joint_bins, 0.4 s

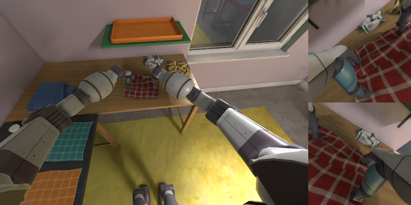R joints 54 21 -56 72 17 -64 54, 825 -87 21, 0 0 -100, 99 -13 0, 90, tips 21 4 153, 30 112 155, 5 117 154. L joints 59 27 -63 67 34 -50 36, 851 138 21, 1 0 -100, -99 13 -1, 96, tips 21 -1 153, 30 -116 155, 6 -119 155. Torso joints 559. Base. Head -6 54. Camera 112 -7 749, 58 -6 -81, -10 -100 0

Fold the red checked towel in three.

129 127 128 125 129 129 127 222 128 122 128 128 133 128 128 134 127 129 126 128 125 129 129 126 244 128 135 127 128 122 128 127 123 127 128 128 128 128 128 128
